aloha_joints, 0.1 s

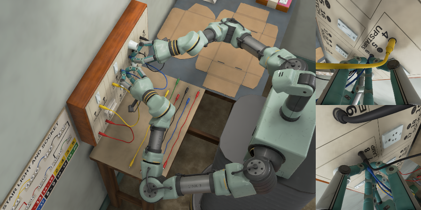R joints 70 33 -54 116 57 -81 -55, 634 -66 352, 84 42 -33, -54 66 -52, 6, tips 0 -10 145, 10 7 146, -10 6 145. L joints 65 27 -54 116 43 -74 -41, 631 12 351, 85 -49 -19, 53 79 32, 6, tips 0 10 144, 9 -7 146, -9 -5 145. Torso joints 365. Base. Camera 155 766 1660, 20 -45 -87, -91 -41 0
[1.132, 0.471, -0.942, 2.028, 0.742, -1.285, -0.719, 0.04, 0.000, 0.010, 0.144, 0.009, -0.007, 0.146, -0.009, -0.005, 0.145, 1.226, 0.577, -0.943, 2.027, 0.995, -1.410, -0.955, 0.04, 0.000, -0.010, 0.145, 0.010, 0.007, 0.146, -0.010, 0.006, 0.145, 0.365, 0.000, 0.000, 0.000]

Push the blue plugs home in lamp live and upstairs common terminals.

[1.140, 0.466, -0.947, 1.975, 0.739, -1.236, -0.754, 0.11, 0.000, -0.009, 0.133, -0.018, 0.011, 0.123, 0.016, 0.009, 0.125, 1.228, 0.569, -0.945, 1.980, 0.989, -1.373, -0.992, 0.02, 0.000, 0.005, 0.137, -0.011, -0.006, 0.131, 0.010, -0.005, 0.131, 0.365, 0.000, 0.000, 0.000]
